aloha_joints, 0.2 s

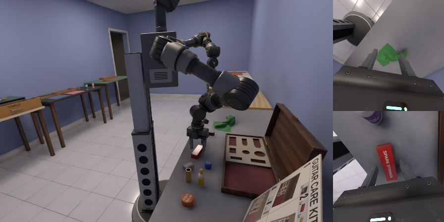R joints 62 28 -126 129 -66 -49 -54, 226 -223 37, 0 0 -100, 89 -46 0, 60. L joints 109 41 -125 132 -64 -4 101, 400 280 252, 1 0 -100, 97 26 0, 59. Torso joints 895. Base. Camera 125 -1067 546, -7 95 -32, 100 5 -6
[1.901, 0.708, -2.181, 2.296, -1.113, -0.066, 1.760, 0.54, 1.085, 0.482, -2.194, 2.257, -1.144, -0.860, -0.937, 0.55, 0.895, 0.000, 0.000, 0.000]

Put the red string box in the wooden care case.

[1.900, 0.709, -2.182, 2.294, -1.112, -0.067, 1.756, 0.54, 1.059, 0.494, -2.185, 2.222, -1.112, -0.868, -0.997, 0.55, 0.895, 0.000, 0.000, 0.000]
